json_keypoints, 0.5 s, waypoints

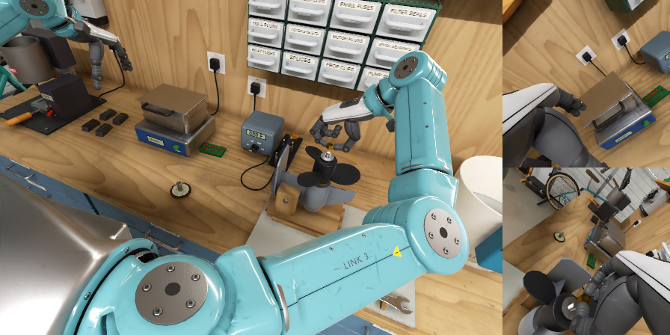R 515 -367 259, 0 0 -100, 26 97 0, 5, tips 18 32 106, 19 60 108, 6 43 65. L 521 200 341, 0 0 -100, -100 0 0, 96, tips 15 12 123, 21 -106 124, 4 -106 125. Base. Camera 1 -316 643, 70 19 -69, 29 -96 4
{"right": {"points": [515.4, -366.5, 379.1, 511.6, -378.6, 259.2, 518.0, -355.0, 259.1], "thumb": [17.7, 32.3, 106.3], "index": [18.5, 60.1, 108.3], "middle": [6.4, 43.5, 65.1]}, "left": {"points": [521.2, 199.9, 461.0, 463.1, 199.9, 341.1, 579.1, 199.9, 341.0], "thumb": [15.2, 12.0, 123.1], "index": [21.2, -105.7, 124.2], "middle": [4.1, -106.2, 125.3]}, "base": [0.0, 0.0, 0.000]}

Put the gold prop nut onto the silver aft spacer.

{"right": {"points": [514.5, -367.1, 368.7, 511.2, -377.6, 248.7, 516.7, -357.2, 248.7], "thumb": [17.4, 33.9, 105.0], "index": [19.2, 55.7, 106.4], "middle": [6.4, 43.5, 65.8]}, "base": [-0.1, -0.2, 0.000]}
